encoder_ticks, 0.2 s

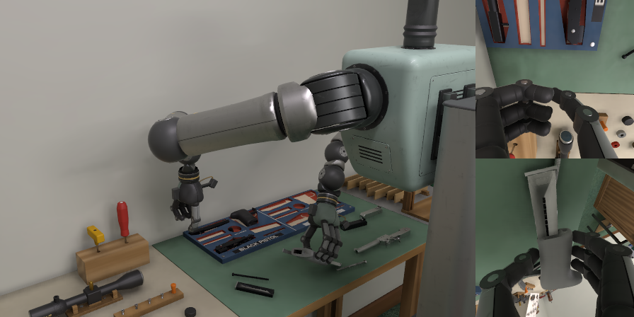R joints 77 29 -126 113 -24 2 -12, 281 28 62, -32 57 -76, -93 -3 37, 43, tips 0 -30 144, 23 30 146, 0 30 146, -23 31 146. L joints 69 39 -80 80 -83 -15 126, 567 257 107, 0 -1 -100, -100 4 0, 0, tips 0 0 145, 23 -11 108, 0 -11 108, -23 -11 109. Torso joints 888. Base. Camera -517 913 739, 75 -58 -32, -61 -79 0
2919,2373,620,3329,1772,2072,1908,43,0,-30,144,23,30,146,0,30,146,-23,31,146,2833,2493,1140,2956,1103,1875,3478,0,0,0,145,23,-11,108,0,-11,108,-23,-11,109,888,0,0,2048

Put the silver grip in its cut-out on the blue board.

2928,2335,631,3334,1739,2026,1964,28,0,-3,134,23,13,142,0,13,142,-23,15,142,2833,2493,1140,2955,1103,1875,3477,0,0,0,145,23,-12,109,0,-12,108,-23,-12,109,888,0,0,2048
